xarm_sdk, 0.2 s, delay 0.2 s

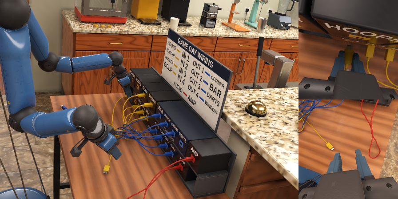R 379 -436 993, 52 28 -81, 45 -89 -2, 34. L 644 171 894, 42 0 -91, 2 -100 0, 20. Base. Camera 79 -1300 1662, 38 81 -44, 92 -36 14
right.set_servo_cartesian([379.4, -436.1, 993.5, -178.5, -36.1, 26.0])
right.set_gripper_position(306)
left.set_servo_cartesian([644.2, 171.3, 894.0, 179.8, -24.5, 1.1])
left.set_gripper_position(180)
base.move(0.0, 0.0, 0.0)

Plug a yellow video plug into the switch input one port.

right.set_servo_cartesian([379.4, -436.2, 993.4, -178.5, -36.1, 26.0])
left.set_servo_cartesian([648.1, 171.3, 861.8, 179.8, -24.6, 0.4])
left.set_gripper_position(0)
base.move(-0.2, 0.0, 0.0)
